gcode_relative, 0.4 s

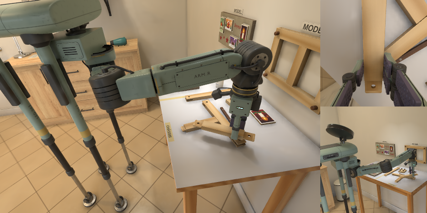R 754 -254 67, 1 0 -100, 37 93 0, 31. Base. Camera 598 -685 478, -16 80 -58, 99 12 -10

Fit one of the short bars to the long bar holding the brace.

G91 G1 X-43.0 Y-17.9 Z-3.4 A-0.1 B-0.2 C30.6 S0.3
